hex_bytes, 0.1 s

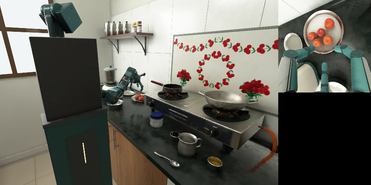R -17 362 1270, 16 91 39, -10 41 -91, 63, tips 0 -40 153, 35 20 152, -34 20 153. Base. Camera 503, 0 30 95, 100 0 0

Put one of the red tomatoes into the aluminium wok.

8377ED8BF7DD7EE80E93A800800800800800800800800800800800800
